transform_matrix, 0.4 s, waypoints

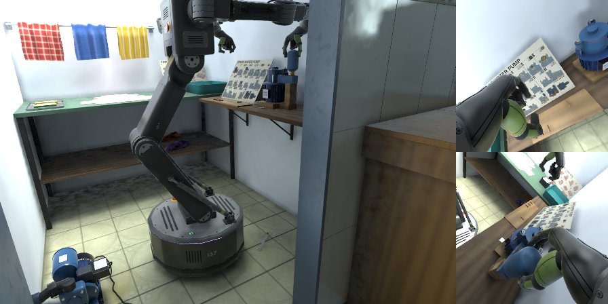R 566 -21 1045, 0 0 -100, -35 94 0, 62, tips 16 5 124, 24 82 126, 6 81 125, -10 40 66, -21 39 59. L 347 340 1063, 0 0 -100, -99 -15 0, 20, tips 17 -23 106, 17 -71 107, 6 -44 74, -9 -40 66, -22 -39 60. Base. Camera -316 -1296 1027, 35 88 -32, 93 -38 -3
right matrix: -0.936 -0.352 -0.005 0.566 -0.352 0.936 0.003 -0.021 0.003 0.005 -1.000 1.045; gripper: 0.062; thumb: 0.016 0.005 0.124; index: 0.024 0.082 0.126; middle: 0.006 0.081 0.125; ring: -0.010 0.040 0.066; little: -0.021 0.039 0.059
left matrix: 0.151 -0.988 -0.001 0.347 -0.988 -0.151 0.003 0.340 -0.003 0.000 -1.000 1.063; gripper: 0.020; thumb: 0.017 -0.023 0.106; index: 0.017 -0.071 0.107; middle: 0.006 -0.044 0.074; ring: -0.009 -0.040 0.066; little: -0.022 -0.039 0.060
base: 0.000 0.000 0.000

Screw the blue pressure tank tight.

right matrix: -0.996 0.092 0.001 0.568 0.092 0.996 -0.009 -0.024 -0.002 -0.009 -1.000 1.045; gripper: 0.036; thumb: 0.016 0.031 0.122; index: 0.023 0.074 0.125; middle: 0.006 0.073 0.123; ring: -0.010 0.040 0.060; little: -0.020 0.039 0.056
left matrix: 0.148 -0.989 0.001 0.347 -0.989 -0.148 0.001 0.338 -0.001 -0.001 -1.000 1.064; thumb: 0.017 -0.022 0.106; index: 0.017 -0.071 0.108
